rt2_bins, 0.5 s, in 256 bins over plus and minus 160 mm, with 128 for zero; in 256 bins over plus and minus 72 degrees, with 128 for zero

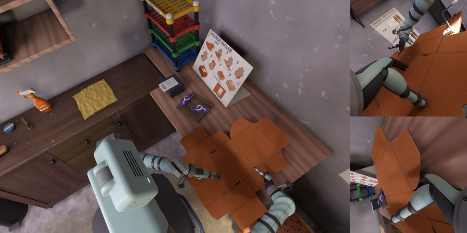R 574 -103 892, -12 98 17, 50 20 -84, 81, tips 13 -11 103, 18 89 104, 4 89 105. L 358 -5 837, 28 -19 -94, -76 55 -34, 81, tips 13 10 103, 18 -89 104, 3 -89 105. Base. Camera 158 -247 1941, 20 51 -84, 84 -53 -12

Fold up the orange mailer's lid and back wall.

0 128 128 128 128 128 128 0 128 128 128 128 128 128 128 128 128 166 131 136 142 148 143 0 128 128 128 128 128 128 128 128 128 128 128 128
